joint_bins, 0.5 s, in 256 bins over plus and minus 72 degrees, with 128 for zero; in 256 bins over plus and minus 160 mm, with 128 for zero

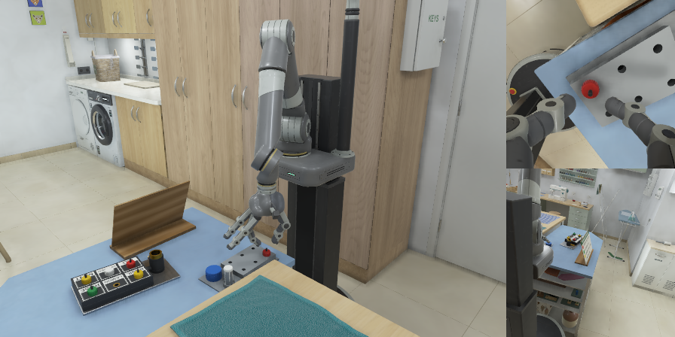R joints -24 25 7 131 -16 30 61, 395 190 82, -2 -3 -100, 86 -51 0, 34, tips 0 -30 175, 30 123 159, 0 28 178, -30 125 157. Torso joints 779. Base. Camera 1181 979 737, -64 -69 -34, -73 68 -1

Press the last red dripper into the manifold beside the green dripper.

128 137 128 127 125 119 136 41 128 132 128 128 128 128 128 124 128 128 128 128 128 128 128 128
